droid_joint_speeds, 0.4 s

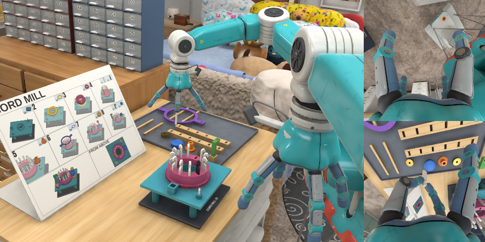R joints 67 101 -71 98 -78 77 106, 407 -546 869, 2 -1 -100, 6 100 -1, 7, tips 0 -10 123, 87 0 116, 0 10 122, -87 0 116. L joints 107 62 -58 126 -57 98 2, 303 160 1045, 0 0 -100, 0 -100 0, 126, tips 0 73 123, 73 0 123, 0 -73 123, -73 0 123. Torso joints 338. Base. Camera 520 581 1380, -10 -89 -44, -99 9 5

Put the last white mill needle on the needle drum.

[0.07, -0.06, 0.20, 0.54, -0.06, 0.14, -1.29, 1.00, 0.000, 0.000, 0.000, -0.014, 0.000, 0.007, 0.000, 0.000, 0.000, 0.015, 0.000, 0.007, 0.00, 0.00, 0.00, 0.00, 0.00, 0.00, 0.00, 0.00, 0.000, 0.000, 0.000, 0.000, 0.000, 0.000, 0.000, 0.000, 0.000, 0.000, 0.000, 0.000, 0.000, 0.000, 0.000, 0.000]
